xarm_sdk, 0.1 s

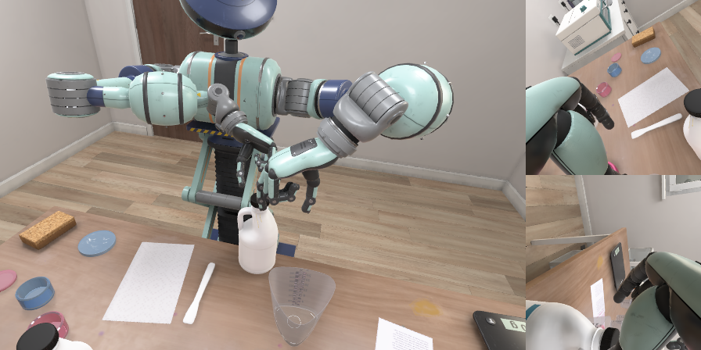R 376 178 966, 68 19 -71, -27 96 0, 43, tips 15 7 125, 14 86 125, 6 43 74, -10 41 66. L 531 259 1031, 3 -2 -100, -25 97 -3, 40, tips 15 -9 125, 15 -84 126, 7 -44 74, -10 -40 66. Camera 943 304 1348, -83 -17 -53, -23 97 5
right.set_servo_cartesian([376.4, 178.2, 965.8, 179.7, 45.1, -164.8])
right.set_gripper_position(378)
right.move_thumb(14.7, 7.1, 124.5)
right.move_index(14.5, 86.4, 125.3)
right.move_middle(6.3, 43.3, 74.0)
right.move_ring(-9.9, 40.6, 65.5)
left.set_servo_cartesian([531.2, 259.3, 1031.0, -178.5, 1.2, -165.2])
left.set_gripper_position(351)
left.move_thumb(14.6, -9.3, 124.7)
left.move_index(15.0, -84.2, 125.7)
left.move_middle(6.6, -43.7, 73.9)
left.move_ring(-10.0, -39.8, 65.6)

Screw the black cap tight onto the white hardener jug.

right.set_servo_cartesian([376.4, 178.2, 965.8, 179.8, 45.1, -164.7])
right.set_gripper_position(745)
right.move_thumb(14.6, -19.2, 119.0)
right.move_index(18.1, 114.4, 116.2)
right.move_middle(3.8, 72.4, 106.4)
right.move_ring(-11.9, 53.6, 94.7)
left.set_servo_cartesian([531.0, 259.3, 1031.1, -178.5, 1.2, -165.2])
left.set_gripper_position(352)
left.move_thumb(14.6, -9.4, 124.7)
left.move_index(14.9, -84.7, 125.7)
left.move_middle(6.6, -43.7, 73.2)
left.move_ring(-10.1, -40.2, 64.9)
